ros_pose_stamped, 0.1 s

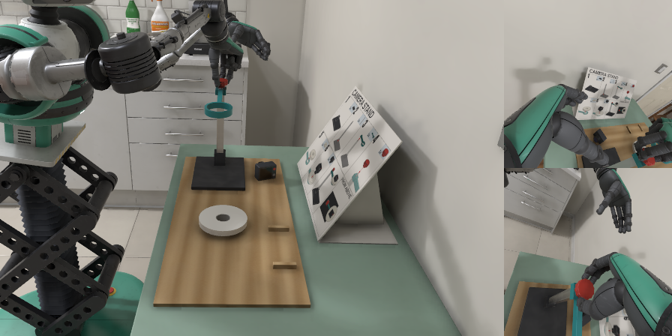R 477 80 281, -1 -1 -100, 42 91 -1, 30, tips 15 25 124, 24 70 125, 6 70 125, -10 40 59, -21 40 53. L 555 263 330, -2 -89 -46, -100 0 5, 96, tips 15 12 123, 21 -106 124, 4 -106 125, -13 -107 122, -28 -104 102. Base. Camera 508 -1166 622, 5 90 -44, 100 -3 5
right_pose: {position: {x: 0.4775, y: 0.0798, z: 0.2806}, orientation: {x: -0.217, y: -0.976, z: 0.004, w: 0.002}}
right_gripper: {position: 0.0303}
right_thumb: {thumb_x: 0.0148, thumb_y: 0.0246, thumb_z: 0.1241}
right_index: {index_x: 0.0240, index_y: 0.0700, index_z: 0.1252}
right_middle: {middle_x: 0.0058, middle_y: 0.0697, middle_z: 0.1248}
right_ring: {ring_x: -0.0098, ring_y: 0.0404, ring_z: 0.0589}
right_little: {little_x: -0.0211, little_y: 0.0398, little_z: 0.0532}
left_pose: {position: {x: 0.5548, y: 0.2632, z: 0.3305}, orientation: {x: 0.611, y: -0.595, z: 0.354, w: 0.383}}
left_gripper: {position: 0.0960}
left_thumb: {thumb_x: 0.0151, thumb_y: 0.0120, thumb_z: 0.1231}
left_index: {index_x: 0.0211, index_y: -0.1056, index_z: 0.1242}
left_middle: {middle_x: 0.0040, middle_y: -0.1062, middle_z: 0.1253}
left_ring: {ring_x: -0.0126, ring_y: -0.1069, ring_z: 0.1215}
left_little: {little_x: -0.0281, little_y: -0.1044, little_z: 0.1022}
base: {forward: 0.0000, left: 0.0000, turn_left: 0.000}

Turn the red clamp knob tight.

right_pose: {position: {x: 0.4773, y: 0.0808, z: 0.2802}, orientation: {x: -0.443, y: -0.897, z: 0.004, w: 0.003}}
right_gripper: {position: 0.0156}
right_thumb: {thumb_x: 0.0171, thumb_y: 0.0395, thumb_z: 0.1208}
right_index: {index_x: 0.0229, index_y: 0.0634, index_z: 0.1240}
right_middle: {middle_x: 0.0058, middle_y: 0.0622, middle_z: 0.1227}
right_ring: {ring_x: -0.0099, ring_y: 0.0414, ring_z: 0.0575}
right_little: {little_x: -0.0210, little_y: 0.0406, little_z: 0.0519}
left_pose: {position: {x: 0.5551, y: 0.2637, z: 0.3305}, orientation: {x: 0.612, y: -0.595, z: 0.354, w: 0.383}}
base: {forward: 0.0000, left: -0.0001, turn_left: 0.000}
